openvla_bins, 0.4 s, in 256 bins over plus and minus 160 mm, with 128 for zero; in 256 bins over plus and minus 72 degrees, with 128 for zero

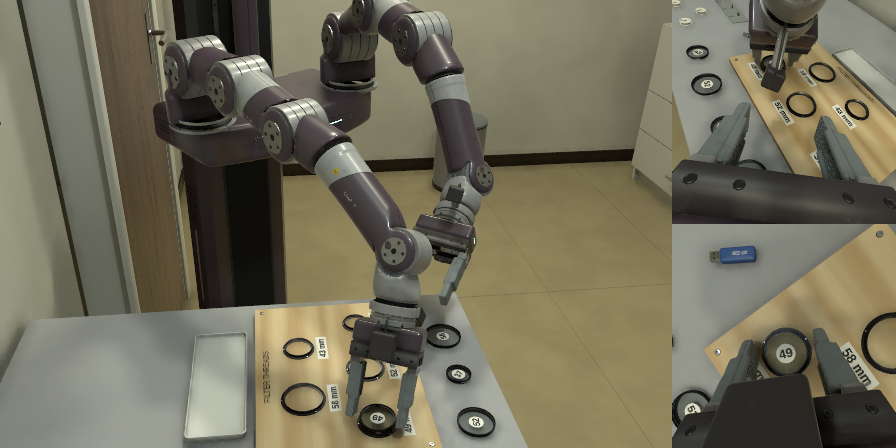R 57 259 939, -17 99 0, -94 -16 29, 61. L 135 101 1073, -43 79 -44, -87 -23 43, 68. Camera 1491, 0 -88 -48

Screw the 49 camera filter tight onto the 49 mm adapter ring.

129 128 128 128 122 124 164 128 128 128 128 128 128 186
